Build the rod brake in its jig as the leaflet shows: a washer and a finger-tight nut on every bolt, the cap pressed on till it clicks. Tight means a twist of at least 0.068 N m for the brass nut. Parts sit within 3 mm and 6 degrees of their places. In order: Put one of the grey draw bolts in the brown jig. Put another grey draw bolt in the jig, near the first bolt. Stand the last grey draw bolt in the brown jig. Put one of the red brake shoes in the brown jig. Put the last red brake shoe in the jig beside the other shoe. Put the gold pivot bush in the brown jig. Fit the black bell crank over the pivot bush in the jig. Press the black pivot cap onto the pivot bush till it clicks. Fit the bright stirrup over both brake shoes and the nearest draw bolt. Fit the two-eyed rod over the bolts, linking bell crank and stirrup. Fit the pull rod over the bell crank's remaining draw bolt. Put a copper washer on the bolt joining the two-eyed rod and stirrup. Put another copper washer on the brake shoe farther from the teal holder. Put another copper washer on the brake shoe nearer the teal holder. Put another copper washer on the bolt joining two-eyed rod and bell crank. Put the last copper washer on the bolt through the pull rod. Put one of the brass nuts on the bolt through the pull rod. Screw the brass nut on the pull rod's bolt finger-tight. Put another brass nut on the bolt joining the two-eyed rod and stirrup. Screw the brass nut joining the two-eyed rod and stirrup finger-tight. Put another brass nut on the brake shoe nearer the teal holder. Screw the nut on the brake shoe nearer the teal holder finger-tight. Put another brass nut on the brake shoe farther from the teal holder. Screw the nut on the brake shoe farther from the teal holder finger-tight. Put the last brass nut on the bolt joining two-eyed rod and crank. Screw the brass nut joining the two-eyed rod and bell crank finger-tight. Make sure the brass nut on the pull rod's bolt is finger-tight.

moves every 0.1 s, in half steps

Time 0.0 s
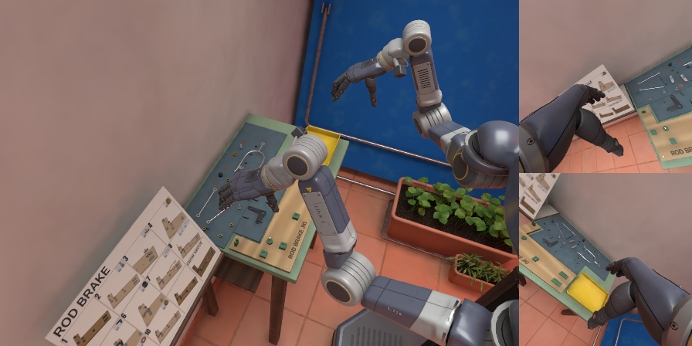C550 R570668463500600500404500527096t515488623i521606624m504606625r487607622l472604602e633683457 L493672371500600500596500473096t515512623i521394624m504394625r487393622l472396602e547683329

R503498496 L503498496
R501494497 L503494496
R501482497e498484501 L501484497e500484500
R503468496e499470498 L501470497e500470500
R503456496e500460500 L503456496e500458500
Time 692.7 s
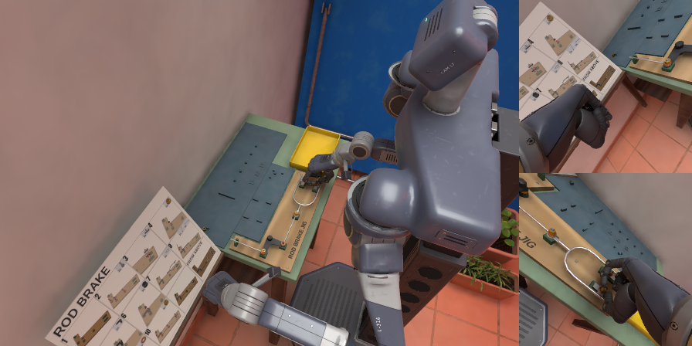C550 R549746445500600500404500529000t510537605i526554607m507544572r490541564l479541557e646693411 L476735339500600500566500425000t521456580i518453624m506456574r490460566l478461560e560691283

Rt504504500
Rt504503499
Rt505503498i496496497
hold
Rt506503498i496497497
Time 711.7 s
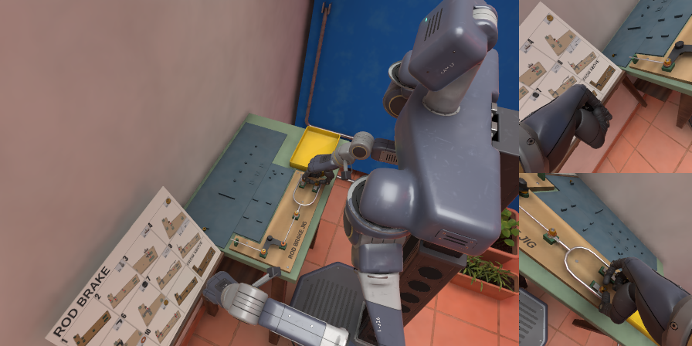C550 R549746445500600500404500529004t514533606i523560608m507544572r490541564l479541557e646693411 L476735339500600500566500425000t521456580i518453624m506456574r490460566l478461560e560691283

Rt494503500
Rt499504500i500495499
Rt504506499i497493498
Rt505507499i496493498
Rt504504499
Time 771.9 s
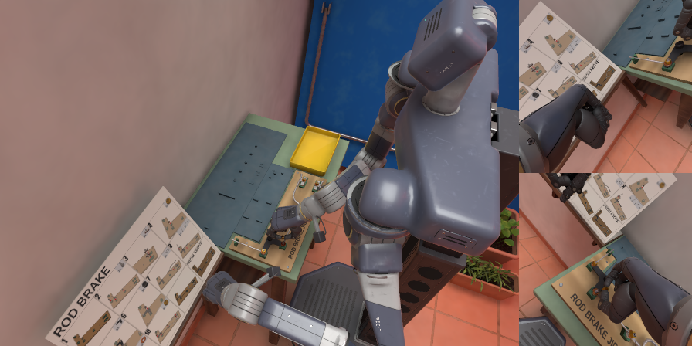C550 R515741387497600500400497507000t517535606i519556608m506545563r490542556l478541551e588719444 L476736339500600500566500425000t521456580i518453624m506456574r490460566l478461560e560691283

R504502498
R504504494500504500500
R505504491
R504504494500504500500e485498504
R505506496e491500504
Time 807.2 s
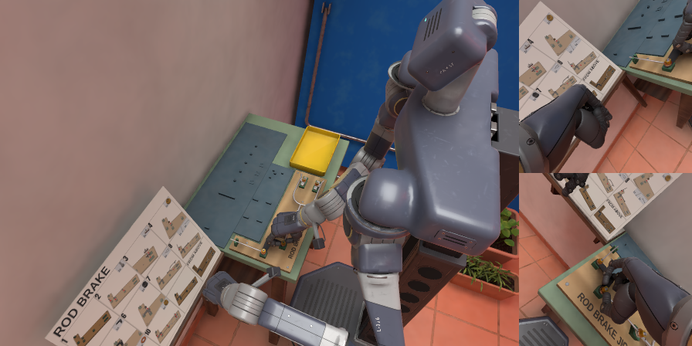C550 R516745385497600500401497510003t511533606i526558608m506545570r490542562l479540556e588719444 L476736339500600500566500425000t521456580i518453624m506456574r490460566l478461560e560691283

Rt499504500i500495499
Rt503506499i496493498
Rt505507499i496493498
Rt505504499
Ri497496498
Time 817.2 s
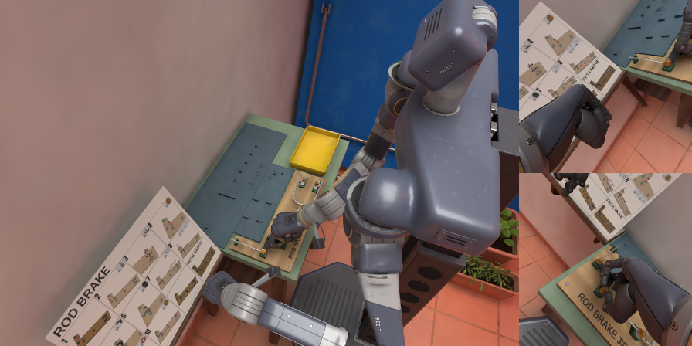C550 R516745385497600500401497510000t509536606i527555607m506545570r490542562l479540556e588719444 L476736339500600500566500425000t521456580i518453624m506456574r490460566l478461560e560691283

Rt505504499
hold
Rt505504498i496497498
Rt506504498
Ri496497498
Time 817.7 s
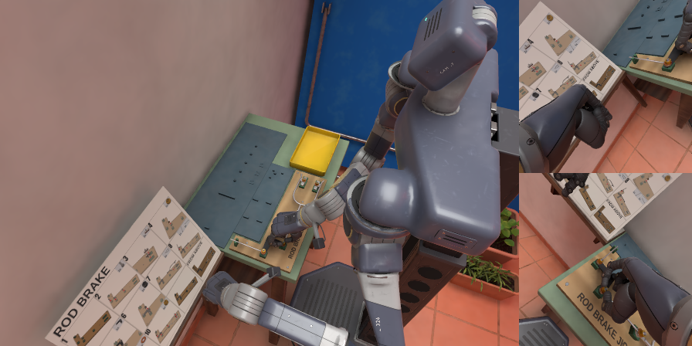C550 R516745385497600500401497510000t511536607i524554608m506545570r490542562l479540556e587719444 L476736339500600500566500425000t521456580i518453624m506456574r490460566l478461560e560691283

Rt506504497i497496497
Rt506505497i497496497
hold
Rt504505498
Rt502499500i500501500
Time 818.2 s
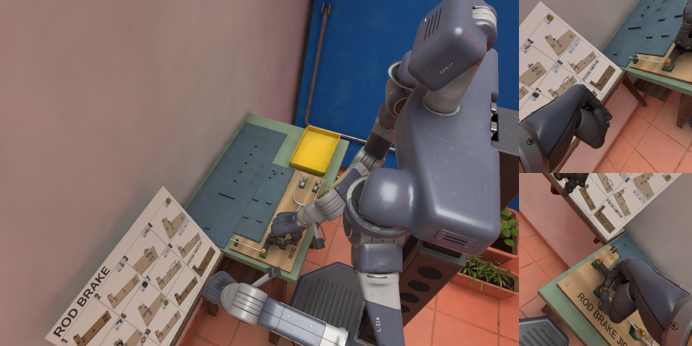C550 R516745385497600500401497510000t517535606i519556608m506545570r490542562l479540556e588719444 L476736339500600500566500425000t521456580i518453624m506456574r490460566l478461560e560691283

Rt501498499i499504499
Rt500497499i500505499
Rt497499500i503503500
Rt493500500i507500500
Rt491502500i509497500
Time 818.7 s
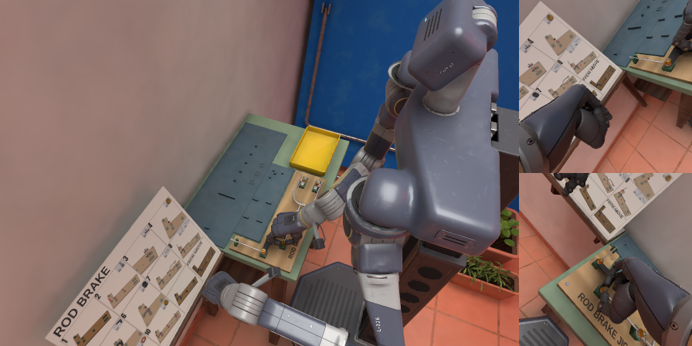C550 R516746385497600500401497510005t515533606i522560608m506545570r490542562l479540556e588719444 L476736339500600500566500425000t521456580i518453624m506456574r490460566l478461560e560691283

Rt492502500i506496500
Rt497503500i502495500
Rt502506500i498494499
Rt505507499i496493498
Rt505505499i496495498
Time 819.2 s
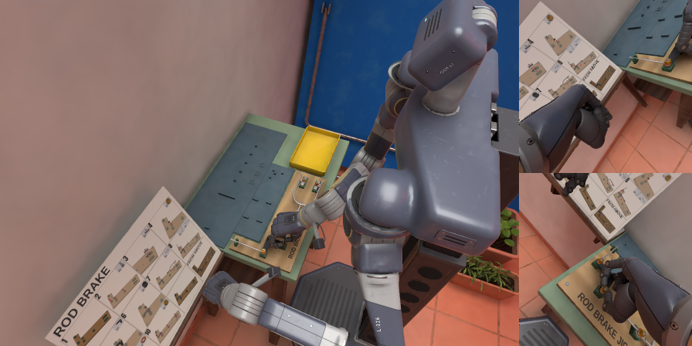C550 R516745385497600500401497510000t509537606i526553607m506545570r490542562l479540556e588719444 L476736339500600500566500425000t521456580i518453624m506456574r490460566l478461560e560691283

hold
Rt505504498i497496498
Rt506504498i497496498
Ri497496497
Rt506504497i496496497
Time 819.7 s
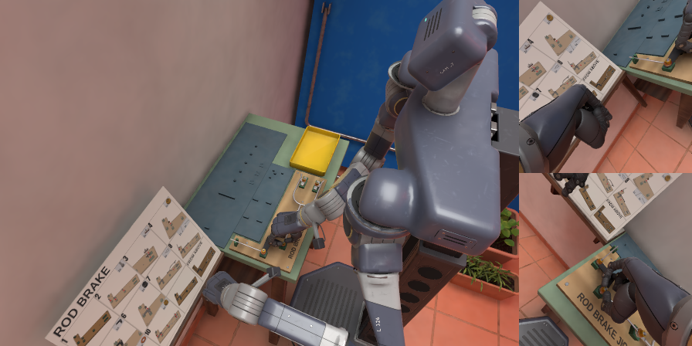C550 R516745385497600500401497510000t513536607i523554609m506545570r490542562l479540556e588719444 L476736339500600500566500425000t521456580i518453624m506456574r490460566l478461560e560691283

Rt506505497
Ri497496497
Rt504505497
Rt502499499i499500499
Ri500503499
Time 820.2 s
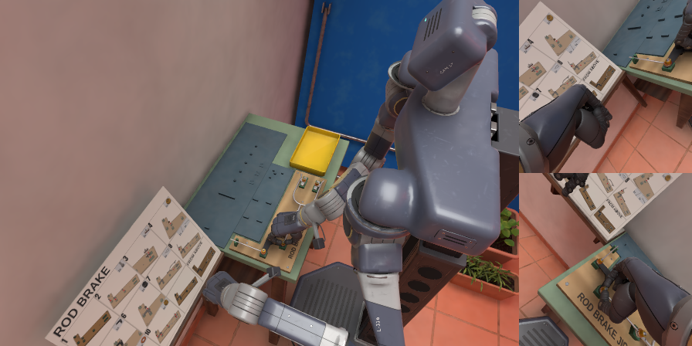C550 R516745385497600500401497510000t517535606i518556608m506545570r490542562l479540556e588719444 L476736339500600500566500425000t521456580i518453624m506456574r490460566l478461560e560691283

Rt501498500i499505500
Rt499498500i501504500
Rt495499500i505501500
Rt491501500i508498500
Rt491502500i508496500
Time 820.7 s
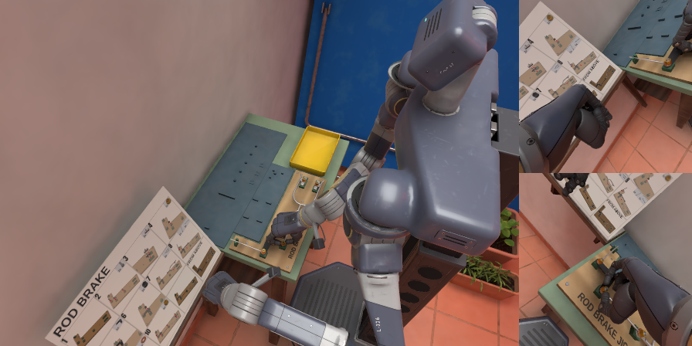C550 R516745385497600500401497510004t513533606i523560608m506545570r490542562l479540556e588719444 L476736339500600500566500425000t521456580i518453624m506456574r490460566l478461560e560691283

Rt495503500i504495500
Rt500505500i499494499
Rt504507499i496493498
Rt505507499i496494498
Rt505504498
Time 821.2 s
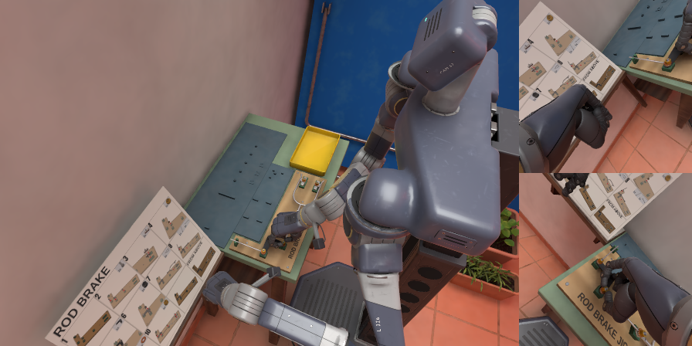C550 R516745385497600500401497510000t509537607i525553608m506545570r490542562l479540556e588719444 L476736339500600500566500425000t521456580i518453624m506456574r490460566l478461560e560691283

hold
Rt506504498i497496497
Rt506504498
Rt506504498i497496497
Rt506504497i497496497
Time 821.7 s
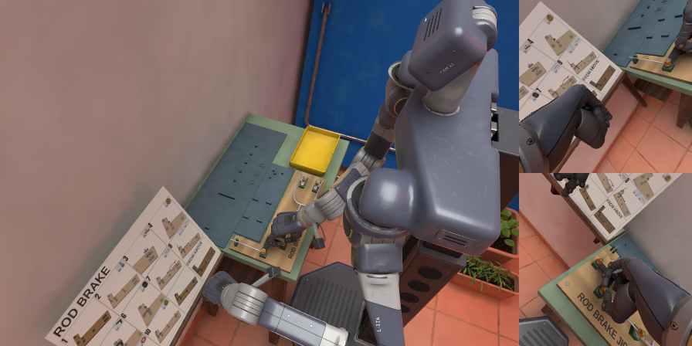C550 R516745385497600500401497510000t511536607i523555609m506545570r490542562l479540556e588719444 L476736339500600500566500425000t521456580i518453624m506456574r490460566l478461560e560691283

Rt506504497
hold
Ri499495497
Rt502499500i500502499
Rt501498500i500504499
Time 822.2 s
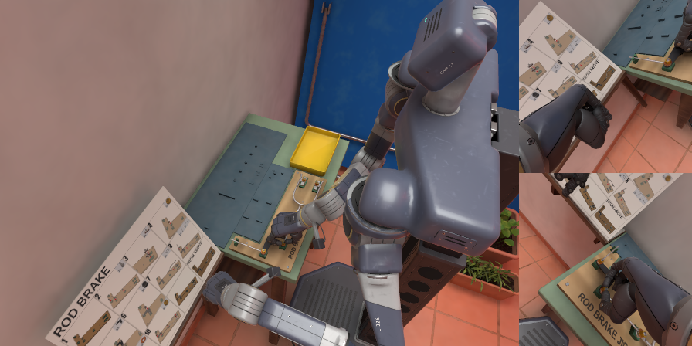C550 R516745385497600500401497510001t515535606i520556609m506545570r490542562l479540556e588719444 L476736339500600500566500425000t521456580i518453624m506456574r490460566l478461560e560691283

Rt499498500i501504499
Rt497499500i503502500
Rt494500500i505499500
Rt493502500i506497500
Ri504496500
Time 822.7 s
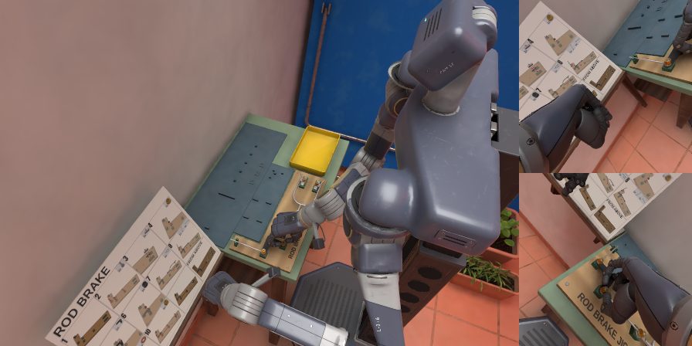C550 R516746385497600500401497510003t510533606i526558608m506545570r490542562l479540556e588719444 L476736339500600500566500425000t521456580i518453624m506456574r490460566l478461560e560691283

Rt499504499i500495499
Rt504506499i497494499
Rt506507499i496493498
Rt505504499
Ri497496498
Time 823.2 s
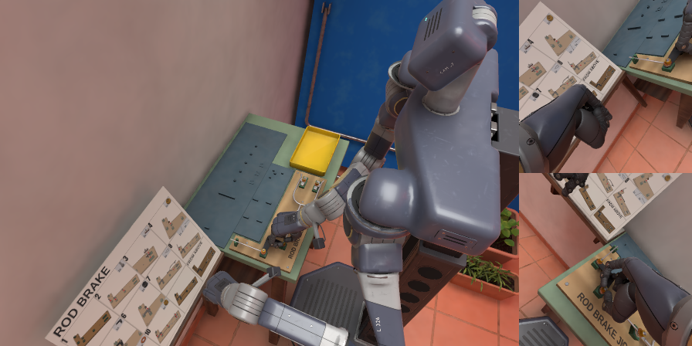C550 R516745385497600500401497510000t510537607i526553608m506545570r490542562l479540556e588719444 L476736339500600500566500425000t521456580i518453624m506456574r490460566l478461560e560691283

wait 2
Ri498496498
Rt504504499
Rt505504498
Ri498496497
hold
Rt500500499i500501499
Rt498498499i502503499
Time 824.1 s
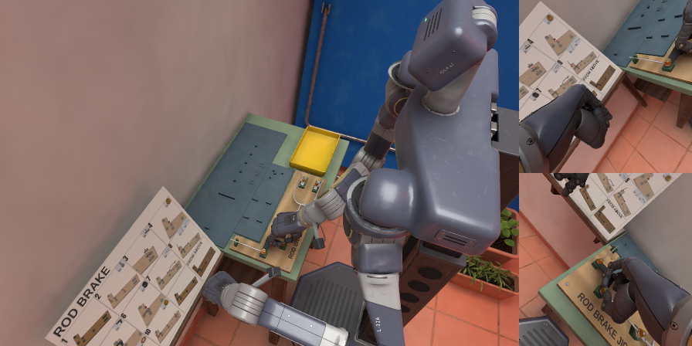C550 R516745385497600500401497510000t511536606i524554608m506545570r490542562l479540556e588719444 L476736339500600500566500425000t521456580i518453624m506456574r490460566l478461560e560691283

Ri503504500
Rt498498500i503502500
Rt498500500
Rt498500501i502499500
Rt498501500i501499500
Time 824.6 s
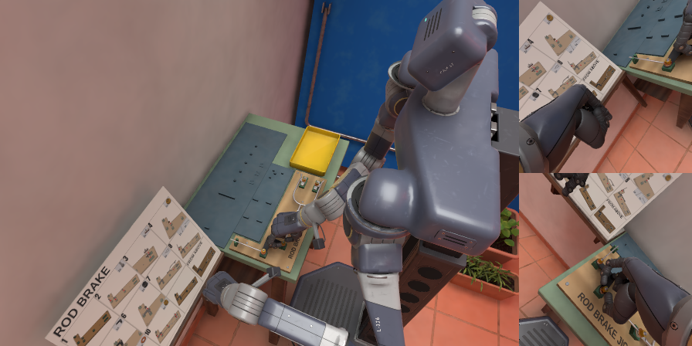C550 R516746385497600500401497510001t508535606i528557608m506545570r490542562l479540556e588719444 L476736339500600500566500425000t521456580i518453624m506456574r490460566l478461560e560691283

Rt500502500i500498500
Rt503504499i497495499
Rt505506499i495493498
Rt506505499
Rt504504499
hold
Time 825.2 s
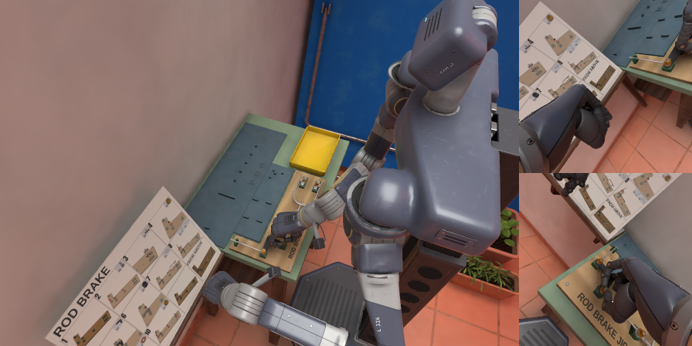C550 R516745385497600500401497510000t510537607i525553608m506545570r490542562l479540556e588719444 L476736339500600500566500425000t521456580i518453624m506456574r490460566l478461560e560691283

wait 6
Rt503505498
Rt501502498i500498498
Rt498499499i502502499
Rt497498500i503503500
Rt499497500i501504500
Rt504497500i498504500
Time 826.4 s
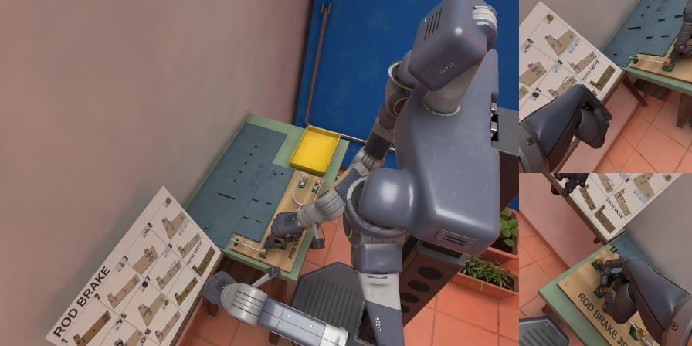C550 R516746385497600500401497510001t508535606i527557608m506545570r490542562l479540556e588719444 L476736339500600500566500425000t521456580i518453624m506456574r490460566l478461560e560691283

Rt507497500i494504500
Rt508498500i493503500
Rt499500500i501500500
Rt500499500i500501500m500499503r500500502l500500502
Rt502499501i497502500m500499505
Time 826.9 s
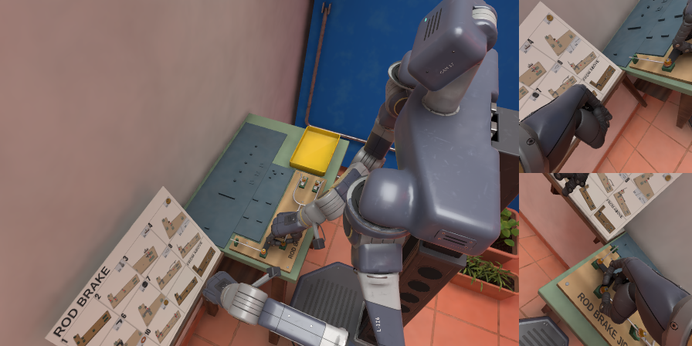C550 R516745385497600500401497510004t514533606i523560608m506544571r490541563l479540557e588719444 L476736339500600500566500425000t521456580i518453624m506456574r490460566l478461560e560691283

Ri495503500r500500502
Rt503498501i497503500r500500502l500500501
Rt501498500i499502500
Ri499501500l500499501
Rr500499501
hold
Rl501500501
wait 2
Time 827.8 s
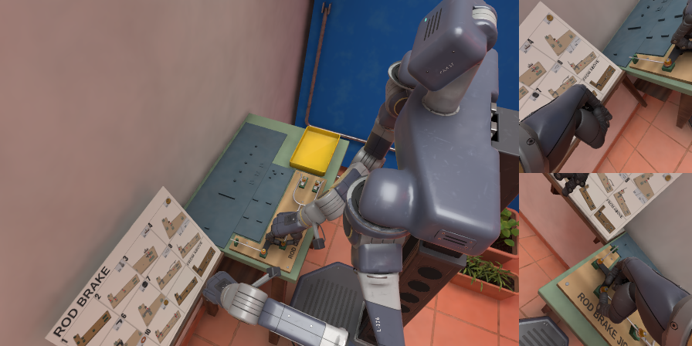C550 R516745385497600500401497510008t517530607i518563608m506544574r490541566l479539560e588719444 L476736339500600500566500425000t521456580i518453624m506456574r490460566l478461560e560691283

R503500501500494500500
R503500501500484500500
R501500502500472500500
R501500502499464498500
R501498502499462498500
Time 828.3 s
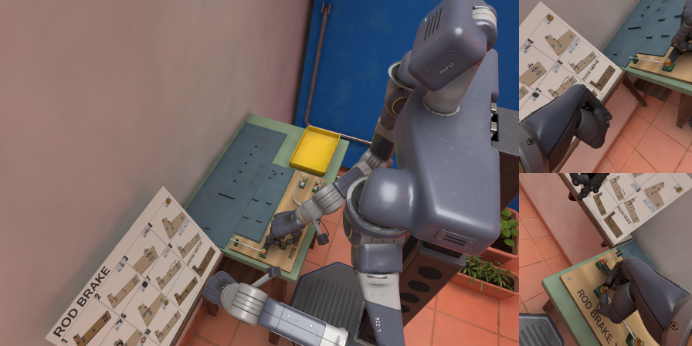C550 R516746385498600500400498490008t517530607i518563608m506544574r490540566l479539560e594719443 L476736339500600500566500425000t521456580i518453624m506456574r490460566l478461560e560691283

R501498502499464498500
R501500502500468500500
R503500501500474500500
R503498501500482500500
R503498501500488500500t500504500i501496500
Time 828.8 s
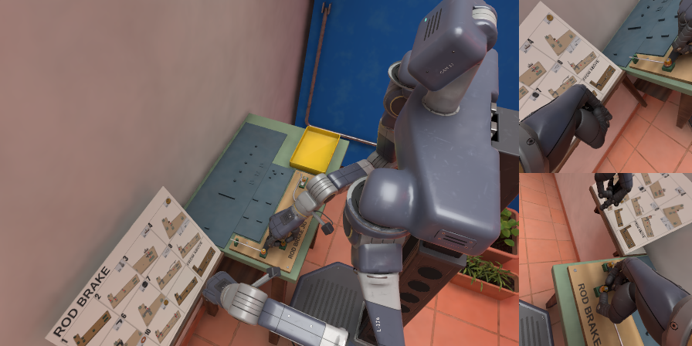C550 R516746385499600500407499464008t517530607i518563608m506544574r490540566l479539560e599719441 L476736339500600500566500425000t521456580i518453624m506456574r490460566l478461560e560691283

Rt500505500i501495500
R503500501i501495500
Rt500503500i500495500
Rt500497500i500495500
Ri500495500
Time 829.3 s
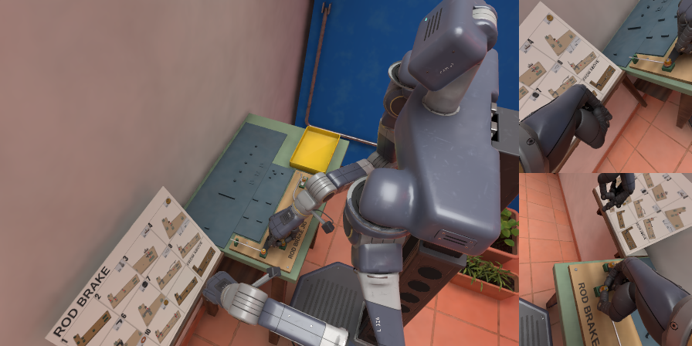C550 R516746385499600500408499462001t517534607i519557608m506544574r490540566l479539560e599719441 L476736339500600500566500425000t521456580i518453624m506456574r490460566l478461560e560691283

Rt500500499i500498499
Rt501504498i501497497m500500498r500500498l500500498
Ri501497497m500500497r500500497
Rt500505498i501495497m500500497l501500497
Ri501495498m500500497r500500497
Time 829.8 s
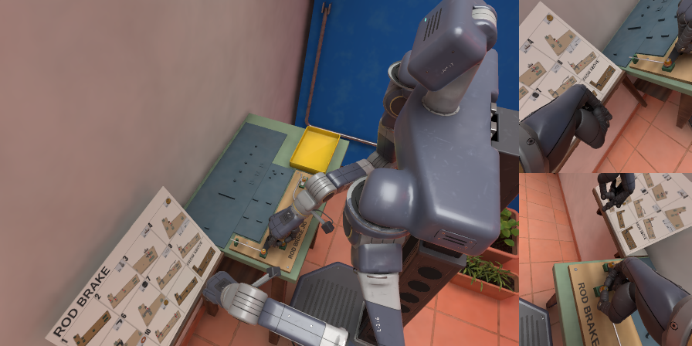C550 R516746385499600500408499462000t518535606i519556608m506544571r490540563l479540557e599719441 L476736339500600500566500425000t521456580i518453624m506456574r490460566l478461560e560691283

Rm500500497r500500497l501501498
Rm500500497l500500498
Rm500500497r500500497l500500498
Rm500500497l500500498
R503500501500502500500t501505498i501493497m500500497r500501497l500501498
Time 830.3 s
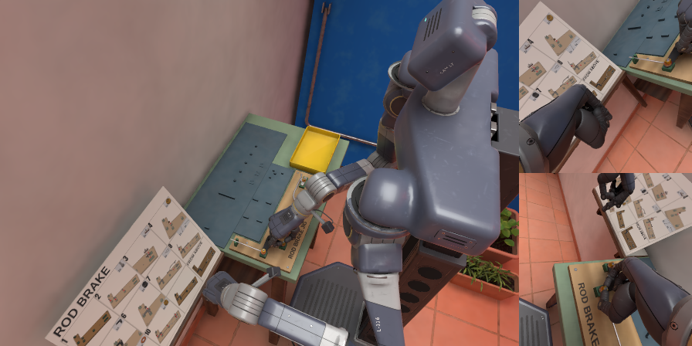C550 R516746385499600500408499462000t518535606i519556608m506544567r490540559l479540554e599719441 L476736339500600500566500425000t521456580i518453624m506456574r490460566l478461560e560691283

R503500501500518500500t501508496i501490494l500501498
R503500503500536500500t501509496m500501499
R503500503500542500500t501510495i502488493r500501500
R503500503500542500500t502511495i503488493
R503500503500544500500
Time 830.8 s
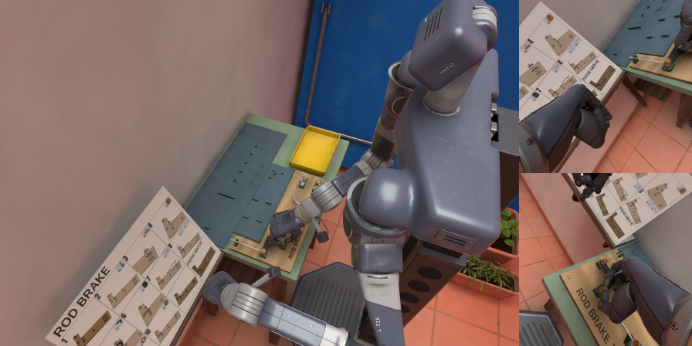C550 R516746385499600500400499495000t517535606i519556608m506545565r490542558l478541552e594719443 L476736339500600500566500425000t521456580i518453624m506456574r490460566l478461560e560691283

R504500500500544500500t502512494i501487492
R505500502500544500500
R505500502500544500500t502513493i503486491m500500499r500501499
R504500500499544498500
R504500500499542498500m500500498r500501498l500501499
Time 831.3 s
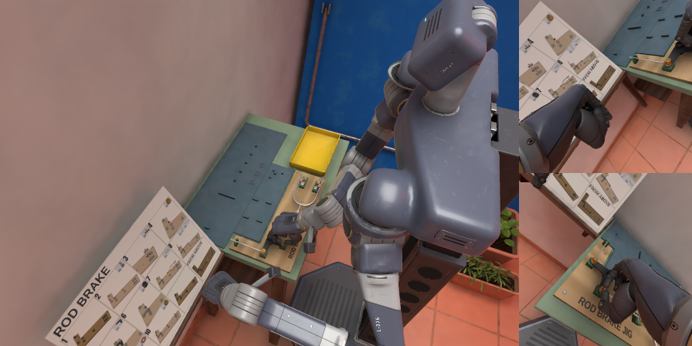C550 R516746385499600500407499536000t517535606i519556608m506545564r490543557l478541552e579717443 L476736339500600500566500425000t521456580i518453624m506456574r490460566l478461560e560691283

R504500500500542500500t503511494i503488492
R504500500500542500500t503512494i503487492l500501499
R504500500500544500500i503486491
R504500500500542500500t503514492i503485490
R504500500500536500500t503513493i503486491
